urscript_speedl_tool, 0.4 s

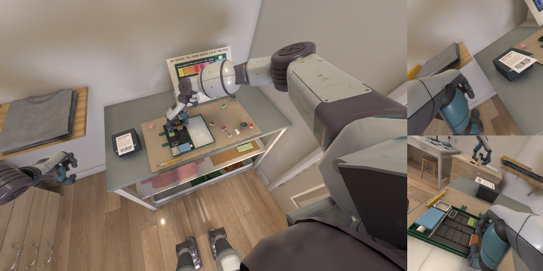R -144 703 529, 14 98 -11, -95 10 -31, 12, tips 24 35 133, 26 79 135, 9 55 79. L -557 621 223, 0 100 -1, 38 -1 -92, 17, tips 24 -32 133, 26 -84 135, 8 -54 93. Camera 733, 0 83 55, 100 0 0

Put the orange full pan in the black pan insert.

speedl(in_tool([0.003, 0.007, 0.011, -0.05, 0.09, -0.02]), a=5) # right
rq_move(255) # right
set_thumb([0.000, 0.000, 0.000]) # right
set_index([0.000, 0.000, 0.000]) # right
set_middle([0.000, 0.000, 0.000]) # right
speedl(in_tool([0.000, 0.000, 0.000, 0.00, 0.00, 0.00]), a=5) # left
rq_move(218) # left
set_thumb([0.000, 0.000, 0.000]) # left
set_index([0.000, 0.000, 0.000]) # left
set_middle([0.000, 0.000, 0.000]) # left
